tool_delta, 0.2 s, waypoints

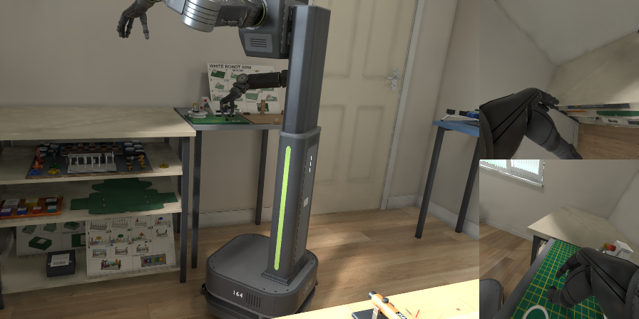R -40 363 1979, 9 91 -40, -97 -1 -25, 13, tips 13 21 104, 13 57 106, 6 36 62, -8 34 55, -18 33 50. L -360 9 1443, 0 100 0, 86 0 -50, 81, tips 13 10 103, 18 -89 104, 3 -90 105, -11 -90 102, -24 -88 86. Base. Camera 1205, 2 29 96, 100 -6 0

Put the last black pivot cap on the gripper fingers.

R501500500500471496499t500500500m500500500l500500500 L500500500 B500500500
